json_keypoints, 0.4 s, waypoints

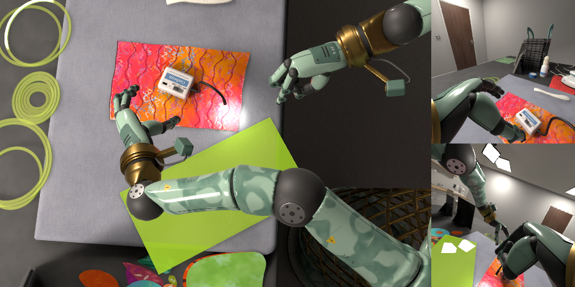R 419 120 1066, -3 60 -80, 60 66 46, 0, tips 18 37 68, 14 41 105, 5 37 62. L 559 272 1003, 19 -69 -70, -97 -23 -4, 74, tips 13 4 104, 17 -83 105, 4 -83 106. Camera 332 351 1803, 14 -14 -98, -66 -75 2
{"right": {"points": [423.1, 49.0, 1162.6, 413.1, 113.9, 1061.7, 425.1, 127.0, 1070.9], "thumb": [17.9, 36.7, 67.5], "index": [14.3, 40.7, 104.8], "middle": [5.2, 36.6, 62.4]}, "left": {"points": [535.7, 354.0, 1086.9, 513.4, 260.8, 1000.7, 604.8, 282.7, 1004.7], "thumb": [13.0, 3.8, 104.3], "index": [17.4, -82.7, 105.1], "middle": [3.9, -83.2, 105.5]}}

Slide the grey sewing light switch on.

{"done": true}
